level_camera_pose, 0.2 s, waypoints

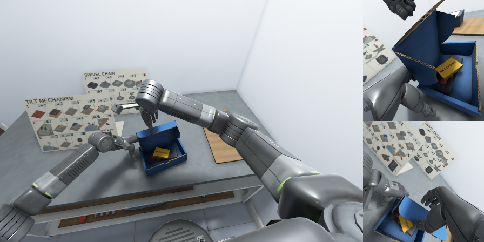R -138 442 400, 5 99 -13, -40 14 90, 44, tips 15 17 125, 21 76 126, 4 76 126, -13 77 121, -28 78 109. L -214 620 385, 24 97 -10, -36 0 -93, 91, tips 15 6 124, 21 -100 125, 4 -99 126, -12 -100 122, -28 -99 105. Base. Head -14 45. Camera 1442, 0 71 70, 100 0 0
R465611350505599487460514590044t500500500i500500500m500500500r500500500l500500500 L447655346524597490464500407091t500500500i500500500m500500500r500500500l500500500 B500500500 E500500

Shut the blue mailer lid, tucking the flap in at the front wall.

R465612351505599487460514590044 L447655346524597490464500407090t500501500l500499500
